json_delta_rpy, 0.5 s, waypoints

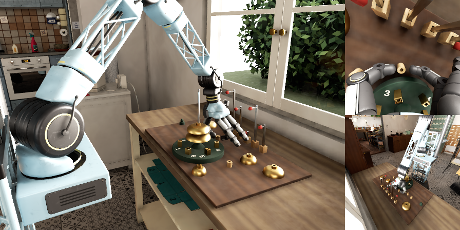R 744 165 23, 12 -10 -99, 22 -97 13, 31, tips 0 -29 158, 30 125 157, 0 26 160, -30 125 157. Base. Camera 41 -703 529, 45 83 -33, 88 -48 -2

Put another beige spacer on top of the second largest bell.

{"arm": {"position": {"x": 1.0, "y": 1.2, "z": -1.1}, "grip": 0.15, "thumb": {"thumb_x": 0.0, "thumb_y": 5.0, "thumb_z": 0.0}, "index": {"index_x": 0.0, "index_y": 0.1, "index_z": -0.1}, "middle": {"middle_x": 0.0, "middle_y": -5.0, "middle_z": 0.0}, "ring": {"ring_x": 0.0, "ring_y": -0.4, "ring_z": 0.3}}, "base": {"forward": -0.1, "left": 0.0, "turn_left": 0.0}}
